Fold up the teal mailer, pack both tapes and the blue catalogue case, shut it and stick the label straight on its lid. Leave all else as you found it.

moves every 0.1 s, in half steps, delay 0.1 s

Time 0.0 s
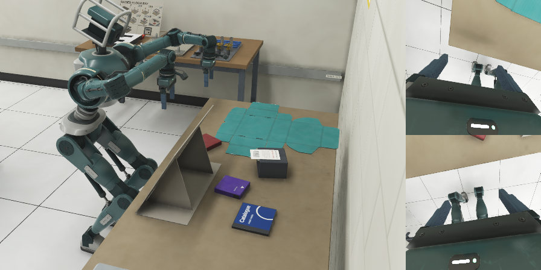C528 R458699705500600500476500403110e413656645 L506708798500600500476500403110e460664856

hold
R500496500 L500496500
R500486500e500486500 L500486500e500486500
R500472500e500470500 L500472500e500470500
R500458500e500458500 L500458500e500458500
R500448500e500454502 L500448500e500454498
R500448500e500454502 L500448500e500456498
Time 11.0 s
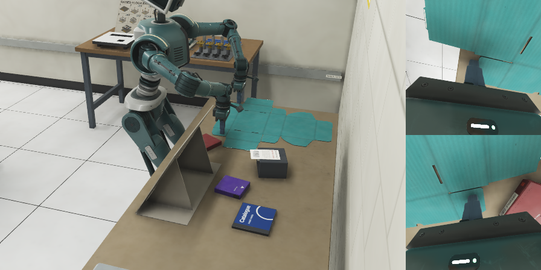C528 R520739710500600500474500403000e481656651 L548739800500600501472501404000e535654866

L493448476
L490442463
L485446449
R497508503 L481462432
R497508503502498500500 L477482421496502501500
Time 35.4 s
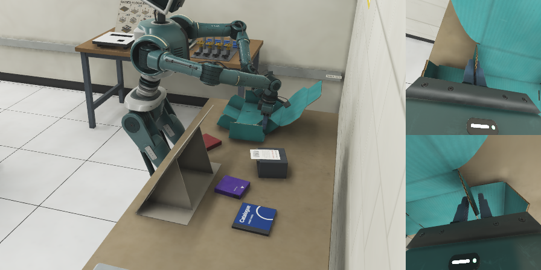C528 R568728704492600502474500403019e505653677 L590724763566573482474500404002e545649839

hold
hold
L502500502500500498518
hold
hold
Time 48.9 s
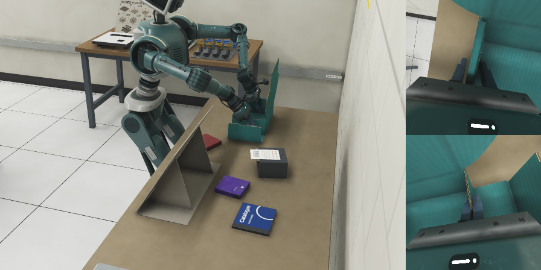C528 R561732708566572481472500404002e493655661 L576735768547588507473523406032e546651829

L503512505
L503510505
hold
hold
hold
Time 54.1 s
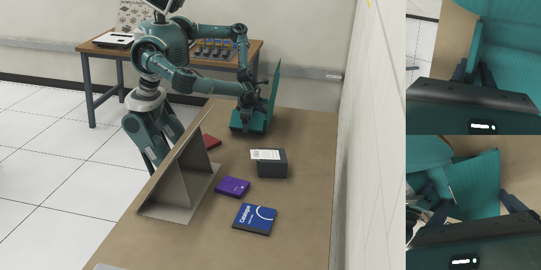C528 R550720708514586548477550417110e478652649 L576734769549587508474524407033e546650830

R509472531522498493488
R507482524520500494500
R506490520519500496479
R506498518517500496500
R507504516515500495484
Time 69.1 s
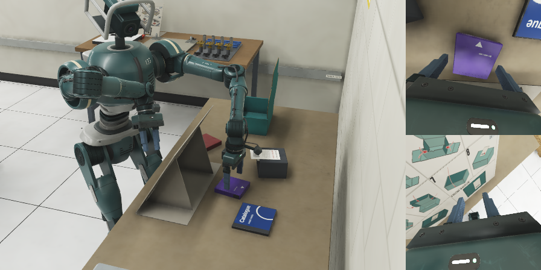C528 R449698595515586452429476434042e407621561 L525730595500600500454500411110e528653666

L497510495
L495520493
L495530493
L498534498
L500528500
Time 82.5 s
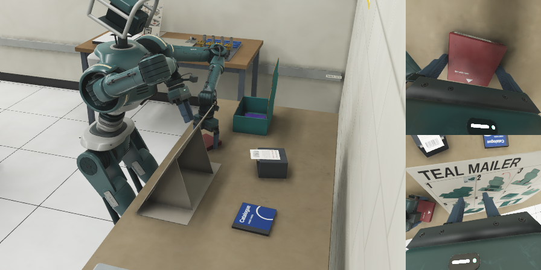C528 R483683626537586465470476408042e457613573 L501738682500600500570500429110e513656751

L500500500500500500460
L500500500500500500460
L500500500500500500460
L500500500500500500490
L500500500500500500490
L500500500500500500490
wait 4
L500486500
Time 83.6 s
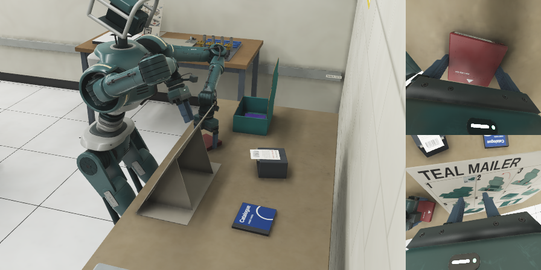C528 R483683626537586465470476408042e457613573 L501738682500600500570500429102e513656751

L500468500
L500446500
L503432503500502500500
L519432517500514500500e492458527
Re500498500 L536444533500524500500e484460543
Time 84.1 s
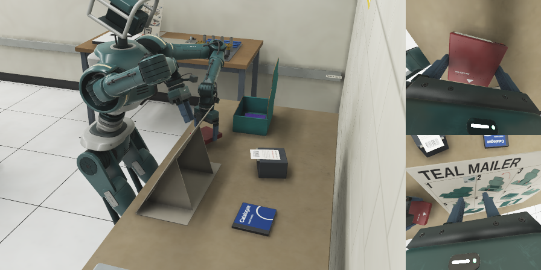C528 R483683626537586465470476408042e457613573 L501726682500600500569500428102e513652753

L548456548500530500500e475468556
L557464556500532500500
L566468562500532500500
L571470566500532500500
L574474570502532500500
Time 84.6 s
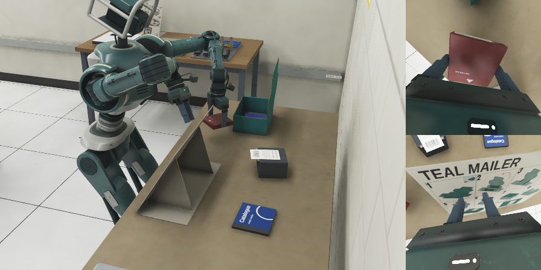C528 R483683626537586465470476408042e457613573 L515716696500600500547500412102e506645767

L576478571500532500500
L576482573500532500500
L576484573500532500500e478496526
L576488573502534500500e483494519
L578490571500534498500e489498512
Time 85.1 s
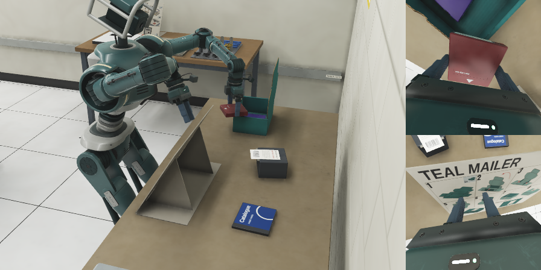C528 R483683626537586465470476408042e457613573 L535711715499600500520500402102e498644778

L577494569500532498500e492498508
L573498566500532498500
L570500563500532500500
L564504560500532500500
L556512552500534498500
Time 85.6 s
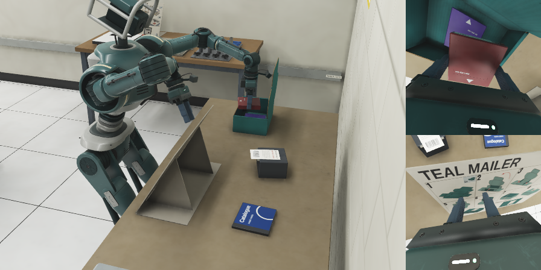C528 R483683626537586465470476408042e457613573 L554710733499600499491499400102e496644780

L544522541500532498500
L526540522500520500500
L508558508
L500566500
L498566500
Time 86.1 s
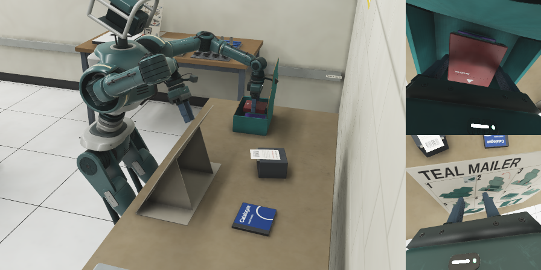C528 R483683626537586465470476408042e457613573 L562720740499600500473499404102e499648777

L498554500e506512493
L498538500
L500520498500500498500
L500514498500500500510
L500508500
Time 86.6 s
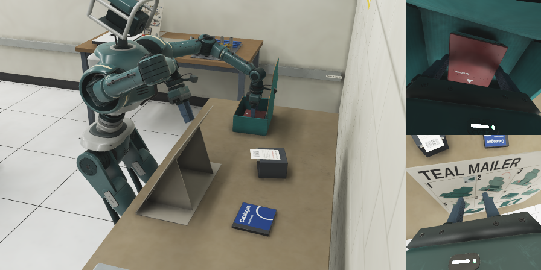C528 R483683626537586465470476408042e457614573 L562731740500600500474500404102e500651775

L500506500
hold
hold
hold
hold
R523470491503496503508e486488482 L500480500e500482502
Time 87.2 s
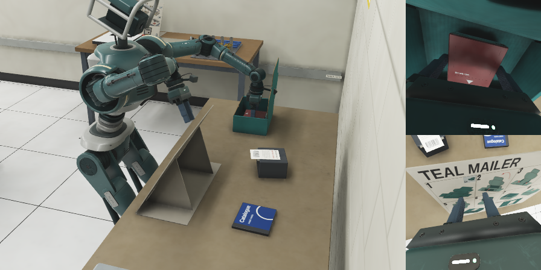C528 R483683626537586465470476408042e457614573 L562732740500600500474500404110e501652775

R543440481507492506500 L500456500
R557430476509490506500 L500428500
R557444476509490506500 L500414502
R565460474509490506500 L502410500
R570480473507490506500 L500418500
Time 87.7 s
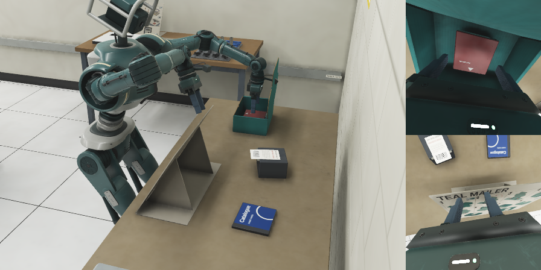C528 R495670621534590473478480404050e451612566 L562716740500600499474499404110e499646777

R575506470507490506500 L500426498
R577526470507490504500 L500436500502500500500
R577544470509490504500e514534493 L500460500e497482497
R577554470509490504500
R577562470507490504500
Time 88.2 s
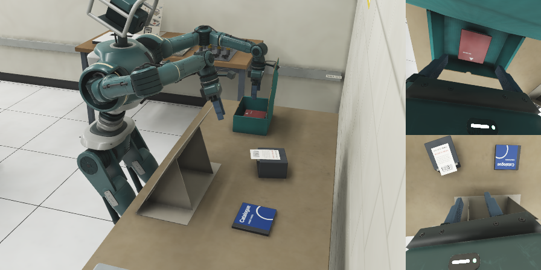C528 R515675614531593483487487402050e452620563 L562701740500600500474500404110e498641778

R576570472507490504500
R572576473509490504500
R572580473509490504500
R569584475507490504500
R565590476507490504500
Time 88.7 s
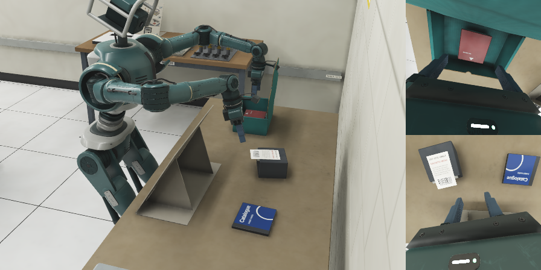C528 R534693606528596493497494400050e458632564 L562701740500600500474500404110e498641778

R561594477510490502500
R556590480510490502500
R536558488
hold
hold
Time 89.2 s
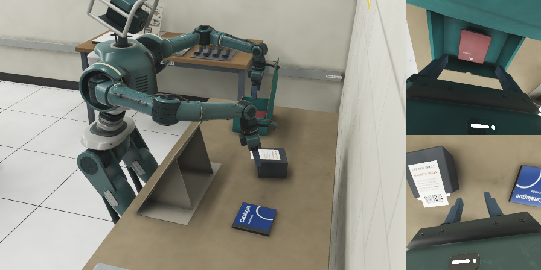C528 R547713601526597501504500400050e465646569 L562701740500600500474500404110e498641778

hold
hold
hold
R502500500
hold
R502500500
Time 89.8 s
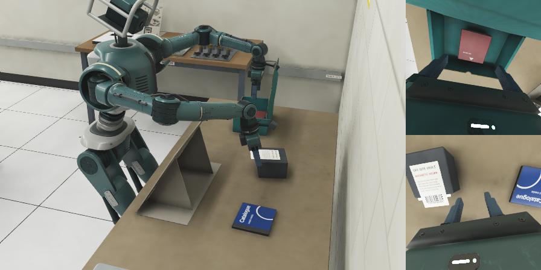C528 R547712601526596501504500400050e465646570 L562701740500600500474500404110e498641778

hold
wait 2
B500498500
B500495501
B499490503
B499486505
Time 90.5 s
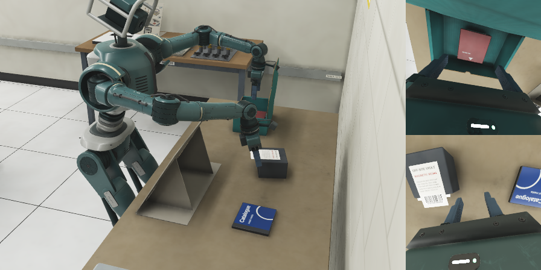C528 R547712601526597501504500400050e465646569 L561701739500600500474500404110e497641777

B498483506
B498479506
B498476507
B498472509
B498470510
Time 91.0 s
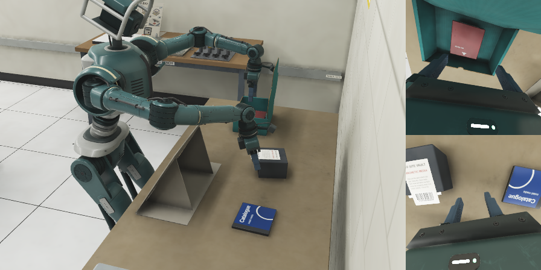C528 R545712594526597502506500400050e464646561 L556701732500600500476500403110e492641770

B497467510
B497465511
B497463512
B497462512
B497461512
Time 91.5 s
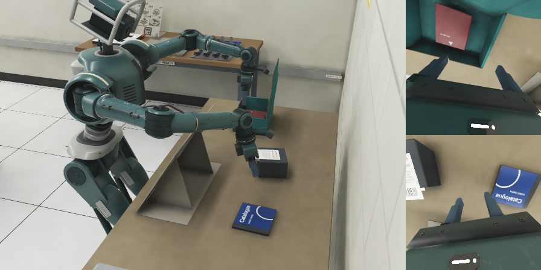C528 R541712583526597503510500401050e462646547 L547701722500600500480500402110e481641757

B497460512
B497459513
B497460513
B497461513
B497461512
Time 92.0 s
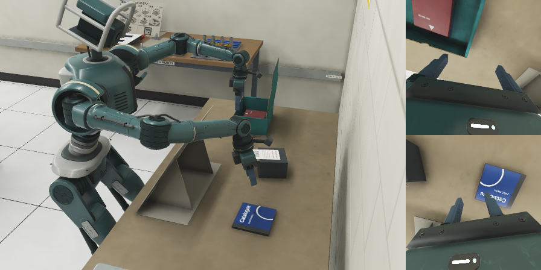C528 R538712569526597504515500401050e460646530 L537701708500600500484500401110e470641741

B497462511
B497464511
B497467511
B498469510
B498472509
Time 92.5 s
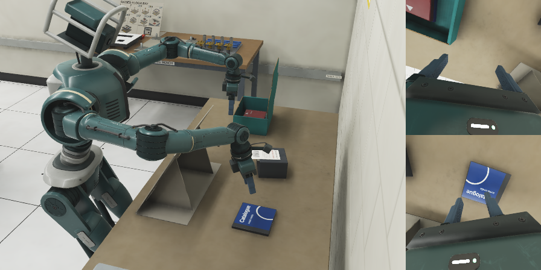C528 R535712557526597505519500402050e459646515 L528701696500600500488500401110e460641725

B498475508
B498478507
B498482505
B499486504
B499490503
